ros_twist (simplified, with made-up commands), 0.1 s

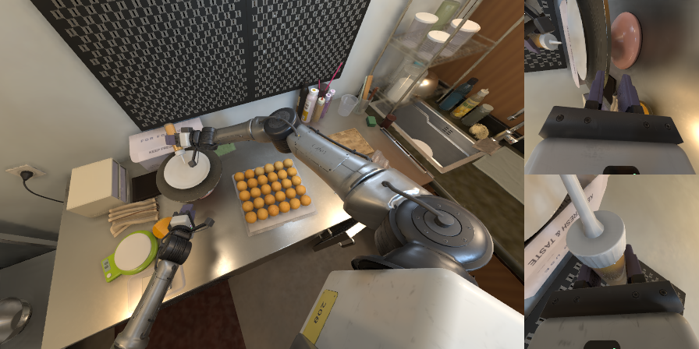R 794 -207 1074, 86 48 -20, -21 68 70, 36. L 559 -44 973, 63 -62 -47, -33 33 -88, 24. Base. Head -52 61. Camera 200 -52 1640, 30 -39 -87, -79 -61 0

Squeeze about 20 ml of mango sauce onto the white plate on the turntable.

right_twist: {linear: {x: 0.007, y: 0.018, z: -0.010}, angular: {x: -0.16, y: -0.05, z: 0.09}}
right_gripper: {position: 0.035}
left_twist: {linear: {x: 0.000, y: 0.000, z: 0.000}, angular: {x: 0.00, y: 0.00, z: 0.00}}
left_gripper: {position: 0.024}
cmd_vel: {linear: {x: 0.000, y: 0.000}, angular: {z: 0.00}}
head: {pan: 0.00, tilt: 0.00}
